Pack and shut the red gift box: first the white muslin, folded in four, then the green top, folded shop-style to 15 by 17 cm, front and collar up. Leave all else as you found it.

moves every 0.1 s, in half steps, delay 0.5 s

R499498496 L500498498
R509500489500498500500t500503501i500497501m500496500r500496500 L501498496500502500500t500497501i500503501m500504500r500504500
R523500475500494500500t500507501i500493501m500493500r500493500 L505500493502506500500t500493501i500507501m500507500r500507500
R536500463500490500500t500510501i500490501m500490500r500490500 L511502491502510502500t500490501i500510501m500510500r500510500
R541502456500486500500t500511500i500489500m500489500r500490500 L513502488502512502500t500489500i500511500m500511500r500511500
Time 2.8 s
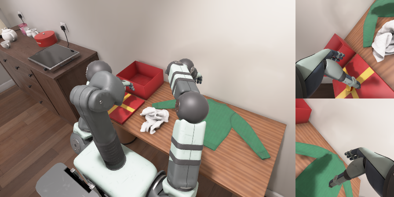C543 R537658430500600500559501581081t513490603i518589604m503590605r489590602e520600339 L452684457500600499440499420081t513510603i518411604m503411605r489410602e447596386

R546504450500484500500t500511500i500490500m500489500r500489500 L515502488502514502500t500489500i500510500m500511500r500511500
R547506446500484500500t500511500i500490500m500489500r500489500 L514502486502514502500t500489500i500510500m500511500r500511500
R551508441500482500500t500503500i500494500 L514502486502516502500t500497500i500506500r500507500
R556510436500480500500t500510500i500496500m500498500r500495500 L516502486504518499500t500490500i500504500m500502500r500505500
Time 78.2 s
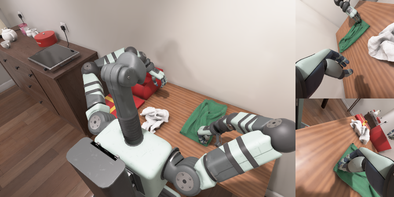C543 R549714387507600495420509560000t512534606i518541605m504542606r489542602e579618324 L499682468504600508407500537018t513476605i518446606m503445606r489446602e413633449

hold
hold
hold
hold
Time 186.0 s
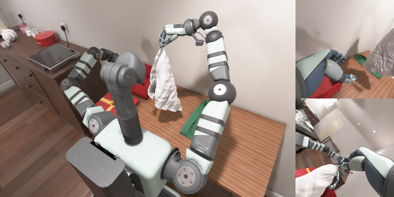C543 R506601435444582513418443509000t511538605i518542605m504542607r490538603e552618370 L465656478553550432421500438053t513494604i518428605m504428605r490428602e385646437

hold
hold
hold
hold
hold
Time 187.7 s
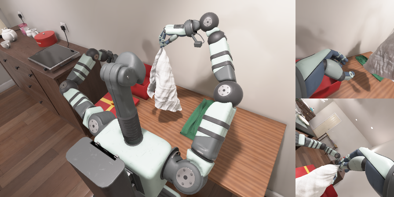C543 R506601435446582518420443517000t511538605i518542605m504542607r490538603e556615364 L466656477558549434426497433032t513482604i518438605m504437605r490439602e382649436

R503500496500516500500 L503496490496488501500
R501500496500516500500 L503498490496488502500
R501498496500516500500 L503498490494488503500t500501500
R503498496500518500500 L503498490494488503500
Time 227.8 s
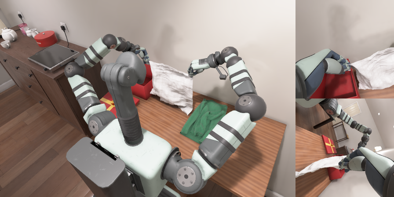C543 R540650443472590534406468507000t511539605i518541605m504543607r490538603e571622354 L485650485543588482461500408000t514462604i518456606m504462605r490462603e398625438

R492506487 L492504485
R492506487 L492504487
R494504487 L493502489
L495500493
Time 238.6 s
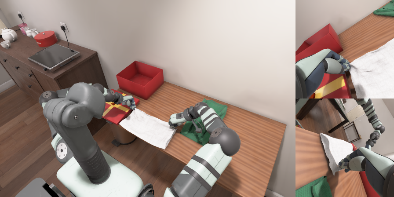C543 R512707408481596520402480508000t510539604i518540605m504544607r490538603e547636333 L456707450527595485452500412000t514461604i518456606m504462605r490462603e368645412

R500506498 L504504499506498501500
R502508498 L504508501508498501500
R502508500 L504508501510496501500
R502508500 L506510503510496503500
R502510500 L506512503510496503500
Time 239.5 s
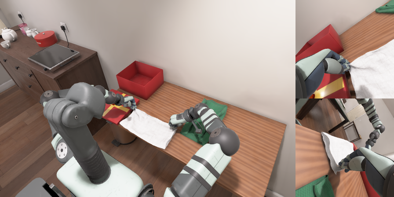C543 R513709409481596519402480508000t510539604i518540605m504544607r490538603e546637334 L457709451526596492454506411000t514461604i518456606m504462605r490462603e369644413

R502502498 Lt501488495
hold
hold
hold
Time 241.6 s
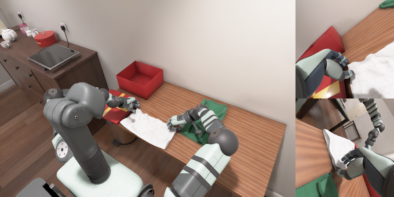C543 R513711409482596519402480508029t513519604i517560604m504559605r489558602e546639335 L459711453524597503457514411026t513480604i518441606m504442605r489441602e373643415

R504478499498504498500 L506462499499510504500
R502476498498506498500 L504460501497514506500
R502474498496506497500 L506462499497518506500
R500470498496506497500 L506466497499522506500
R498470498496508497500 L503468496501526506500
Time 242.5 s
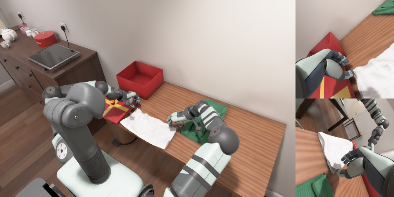C543 R514705410485597517402482513027t512519605i518559605m504559605r489560602e546635334 L461702453519598498445509417027t513481604i518441605m503441605r490440602e373639414

R481474490494516497500e496480486 L503478492501532506500
R476476489494516497500e496482488 L501482490501532506500
R476478487496516497500 L501486490503530506500
R478482487496514497500 L501490490502524504500
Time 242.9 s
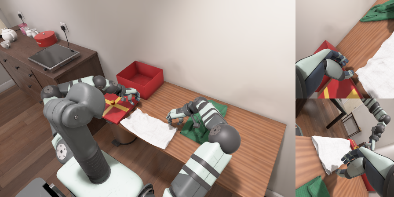C543 R513699409489598515404486523027t512519605i518559605m504559605r489560602e545630332 L461696452514599494427506432027t513481604i518441605m503441605r490440602e373637413

R478484487496512499500 L500492488501522504500
R478486489496510499500 L501494490501520504500
R483490490498508498500 L499496492501516504500
L499498494
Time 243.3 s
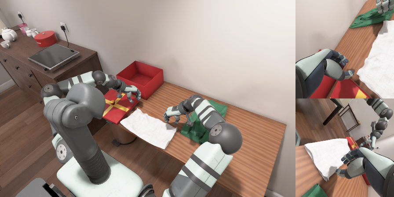C543 R509694407493599511407490535027t512519605i518559605m504559605r489560602e544625328 L462692451508599492413503451027t513481604i518441605m503441605r490440602e375635413

R498498496 L499498496500502500500
hold
hold
R492500497498502500500t500497499i500503500m500504500r500503500 L507500491502506500500t500503500i500496500m500497500r500497500
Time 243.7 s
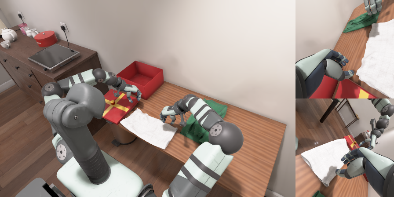C543 R504691405496600508410493544027t512519605i518559605m504559605r489560602e543620326 L462690449504600492406501466027t513481604i518441605m503441605r490440602e376633413

R483502496t500493499i500507500m500507500r500507500 L514502484502514500500t500507500i500493500m500493500r500493500
R477502497498504498500t500490500i500510501m500510501r500510500 L518502482502518500500t500510500i500490500m500490500r500490500
R475502497498504498500t500489500i500511500m500511500r500511500 L518502482502520500500t500511500i500489500m500489500r500489500
R471504496498504498500t500491500i500509500m500509500r500509500 L520504479504524499500t500510500i500491500m500491500r500491500
R469506496498506498500t500494500 L522506479504526501500t500506500
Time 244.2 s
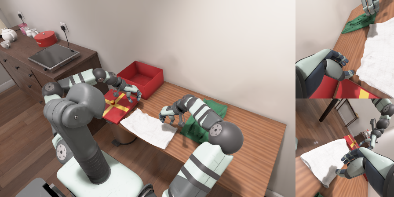C543 R504690405496600508411493544027t512519605i518559605m504559605r489560602e542619325 L461690449503600492405500469027t513481604i518441605m503441605r490440602e376633413

R467506498498506498500m500503500 L523506477504528501500
R467508498496506499500 L523508477504530499500
R466510498496506499500 L523510475504532499500
R466512500498506498500 L523510475504532499500
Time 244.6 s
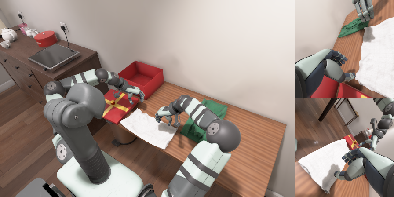C543 R499691405497600506412494547046t512511604i518569606m504568605r489569602e540619327 L465691446502600493402501481045t513489604i518432605m503432605r490431602e379632414

R464512501496508499500 L525510475504536499500e536502512
R466512502496508499500 L525512477504536499500
R466514504498506498500 L523514477504532499500
R466516504498504500500 L523516477504528499500
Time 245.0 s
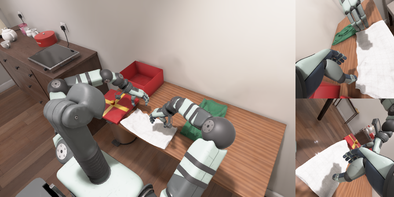C543 R493693404498600504414496550057t512505604i518574605m504574605r489574602e537618329 L469693442501600495400501499056t513495604i518426605m503426605r490426602e384631416

R467516506500504500500 L523516477502522500500
R465518511 L523518477500518500500
R465520511500502500500 L521520477500516500500
R469522510500502500500 L520520479500516500500
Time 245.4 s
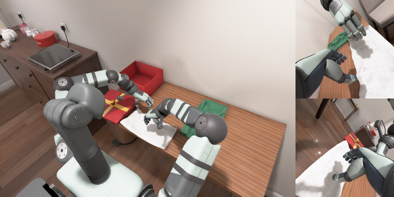C543 R484696405500600500417500556057t512504604i518574605m504574605r489574602e533618333 L475696437500600498404501529056t513495604i518426605m503426605r490426602e391630418

R475522507500502500500e491522523 L516522484500516500500
R481522506502502500500 L514522486500516500500
R488520504 L509522491502512500500
R494520499500502500500 L503520494502510500500
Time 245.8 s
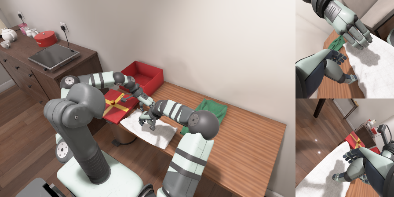C543 R477700407500600499418500558057t512504604i518574605m504574605r489574602e529619338 L480700433500600500411500545056t513495604i518426605m503426605r490426602e398630419

R498520496 L501520496500506500500
R500518498 L502520498
R502516498 L500520498
R501516496 L500516498
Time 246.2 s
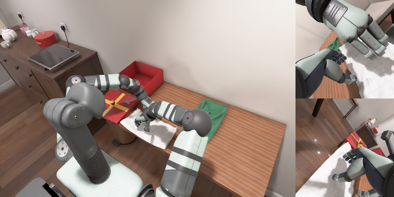C543 R471705410500600499419500559057t512504604i518574605m504574605r489574602e526623343 L484705429500600499417500556056t513495604i518426605m503426605r490426602e404632420

R499514496 L500514498
R500512498 L500514498
R500506498
hold
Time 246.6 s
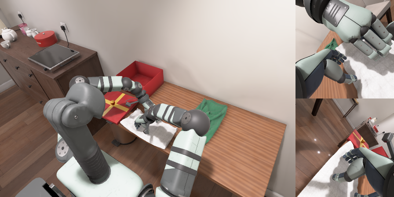C543 R470709410500600499420500560057t512504604i518574605m504574605r489574602e525625345 L484710429500600500420500560056t513495604i518426605m503426605r490426602e406633421

hold
hold
hold
L500500498
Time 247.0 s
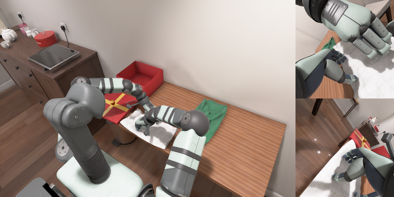C543 R470713410500600499420501560057t512504604i518574605m504574605r489574602e525627346 L484714429500600500420500560056t513495604i518426605m503426605r490426602e407635422

R502502498 L500502498
R500504498 L499504496
R500504498 L499504496
R500504498 L500504498
L502504498
R501504496
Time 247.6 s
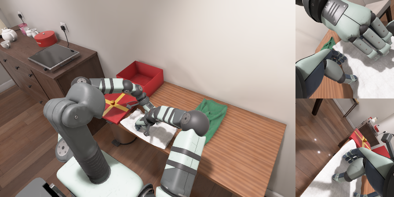C543 R470713410500600499420500560057t512504604i518574605m504574605r489574602e525627346 L484714429500600500420500560056t513495604i518426605m503426605r490426602e407635422

R501504496 L500502498
R500504498 L500504498
R500504498 L499504496
R502504498 L500506498
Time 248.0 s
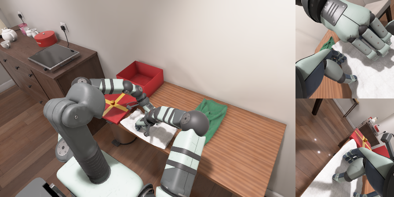C543 R470714410500600499420500560057t512504604i518574605m504574605r489574602e525628347 L484715429500600500420500560056t513495604i518426605m503426605r490426602e407636422

R502504498 Lm500499500
hold
hold
hold
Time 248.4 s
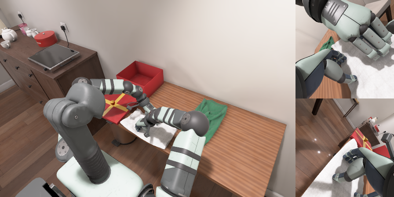C543 R470715410500600499420500560057t512504604i518574605m504574605r489574602e525629347 L484716429500600500420500560056t513495604i518426605m503426605r490426602e407636422

R502504498
Lm500498501
hold
Rm500501501 Lt499500500
R502504498500500500500
R502504498500500502500t501500500i500501500
Rm499502501 L499504496m500498501
R501504496500500500500
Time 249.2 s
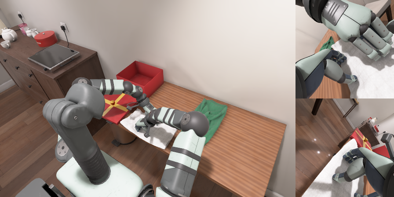C543 R470715410500600500420500560057t512504604i518574605m504574605r489574602e525629347 L485716429501600500420501560057t513496604i518426605m503426605r490426602e407637422

hold
Lm500497501
hold
Rm500502500
hold
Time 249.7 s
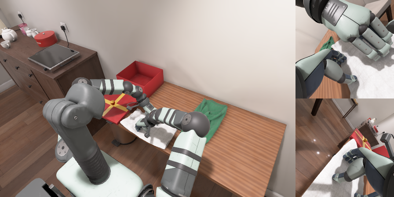C543 R470715410498600500420498560058t513504604i518574605m503574605r489574602e526630347 L485716429501600500420501560057t512496604i518426605m503427605r490426602e407637422

Rt501501500
Lt500500501
Rt500504500i500496500m500497500r500497500 Lt500496500i500504500m500503500r500503500
Rt500506500i500494500m500495500r500495500 Lt500495500i500505500m500505500r500505500
Lt500497500i500505500
Rt500506500i500495500m500495500r500495500 L498504498t500496500i500505500m500505500r500505500
Rt500505500i500495500m500495500r500495500 Lt500496500i500505500m500505500r500505500
Rt500505500i500495500m500495500r500495500 Li500505500m500505500r500505500
Rt500505500i500495500m500495500r500495500 Lt500496500i500505500m500505500r500505500
Ri500495500m500495500r500495500 L500506498t500495500i500505500m500505500r500505500
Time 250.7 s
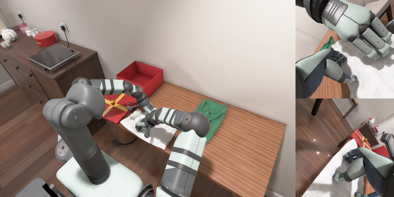C543 R470715410499600501420498560054t512506604i518572605m503573605r489572602e526629347 L485716429501600500420501560053t512494605i518429605m503428605r490428602e407637422

Rt500505500i500495500m500495500r500495500 Li500505500m500505500r500505500
Rt501505500i500495500m500495500r500494500 Lt500495500i500505500m500504500r500505500
Ri500495500m500495500r500494500 L498504498t500495500i500505500m500504500r500505500
Rt501505500i500495500m500495500r500494500 Lt500495500i500505500m500504500r500505500
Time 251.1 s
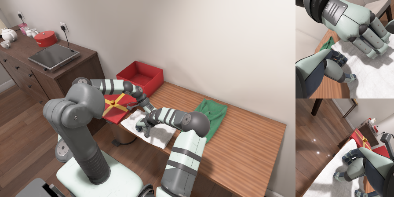C543 R470715410499600501420499560045t512509604i518567605m503567605r489566602e526629347 L485716429501600500420501560045t512491605i518434605m503433605r490434602e407636422

Rt500505500i500495500m500495500r500494500 Lt500495500i500505500m500504501r500505500
Rt500505500i500495500m500495500r500494500 Lt500494500i500506500m500504501r500505500
R502502498t500505500i500495500m500495500r500494500 Lt501494500i500506500m500504500r500505500
Rt500505500i500495500m500495500r500494500 Lt501494500i500506500m500505500r500505500
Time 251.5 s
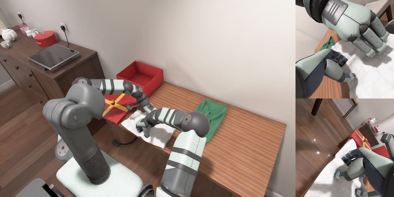C543 R470715410499600501420499560037t512513604i518561605m503562605r489560602e526629347 L485716429501600500420501560038t512489605i518439605m503438605r490440602e408636422

R500504498t500505500i500495500m500495500r500494500 Lt500494500i500506500m500505500r500505500
Rt500505500i500495500m500495500r500494500 Lt500494499i500507499m500505500r500505500
Rt500506500i500494500m500495500r500494500 Lt500494500i500507500m500505500r500505500
Rt501506500i500494500m500495500r500494499 Lt500494500i500507500m500505500r500505500
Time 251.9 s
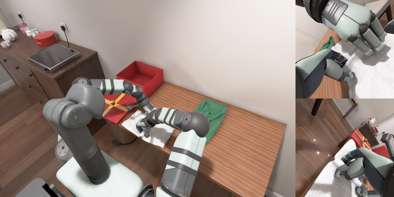C543 R470715410499600501420499560028t512516604i518556605m503557605r489553602e526629347 L485716429501600500420500560028t512484605i518444606m503443605r490446602e408636422

Rt501507500i500494500m500495500r500494499 Lt500495500i500506499m500505500r500505500
Rt501507500i500493499m500495500 Lt500494500i500508498m500505500r500505500
Rt501508499i500492498m500494500 Lt500494500m500505500r500506500
Rt501503499m500494500 Lt500493499m500505500
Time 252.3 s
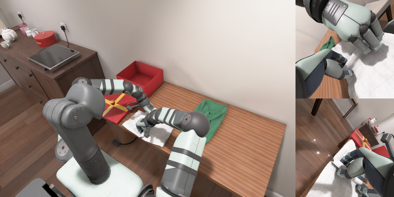C543 R470715410499600501420499560018t512520605i518550606m503551605r489546603e526629347 L485716429501600500420501560016t512478605i518451606m503449605r490452602e407636422

Rm500494499 Lt500497499m500505500
R502504498t502517495i499493497m501496497 Li499503499m500505500
Rt503529490i498487494m501494496 Lt501485495i498509496m500503498
R501504496t505536484i497483491m501493495 Lt503473490i498515493m500505496
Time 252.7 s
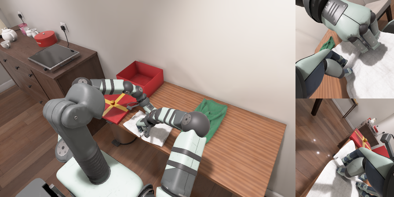C543 R470715410499600501420498560009t512523605i518545606m503545606r489540603e526629347 L485716429501600500420500560005t512474605i518457606m504455605r490458603e407636422

L498504498t504464483i497519490m501507495
hold
Rm501491495 Lt505468484i498520490
Rt504532484i497483491
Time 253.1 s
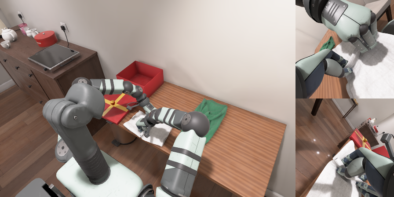C543 R470715410499600501420499560005t512524605i518541605m503541606r489539602e526629347 L485716429501600500420500560003t512474605i518458605m503459606r490462603e408636422

hold
Lt504467484
hold
hold
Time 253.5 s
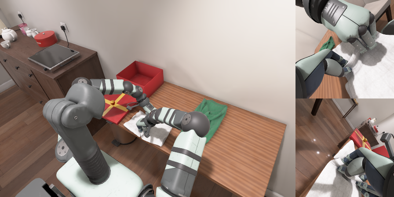C543 R470715410499600501420499560001t512528604i518540605m503542605r488540603e526629347 L484716429500600500420500560000t512470605i518458605m505458605r490462603e407636422

L500506498
hold
L500504498t504467483
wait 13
R499496496 L500496498
R499488496 L500488498
R499480496 L500480498
R499474496 L500474498
R499472496 L500470498
R502470498500502498500 L502468500
